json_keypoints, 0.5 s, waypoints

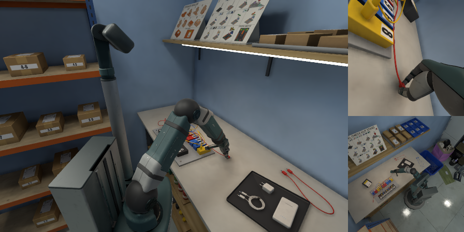R 472 474 23, 35 -9 -93, 25 97 0, 1, tips 15 36 124, 16 58 125, 6 44 66. Base. Camera 219 -406 742, -8 89 -45, 100 7 -3
{"arm": {"points": [430.1, 485.5, 134.6, 469.5, 464.1, 22.8, 474.7, 484.1, 22.7], "thumb": [15.1, 35.8, 123.8], "index": [15.8, 58.3, 125.1], "middle": [6.5, 44.5, 65.9]}, "base": [0.0, 0.0, 0.000]}

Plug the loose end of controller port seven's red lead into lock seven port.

{"arm": {"points": [431.4, 489.0, 232.7, 462.1, 474.6, 117.2, 469.2, 493.3, 118.5], "thumb": [17.1, 49.6, 118.9], "index": [18.4, 44.6, 120.1], "middle": [6.5, 44.5, 63.1]}, "base": [-0.1, 0.0, 0.000]}
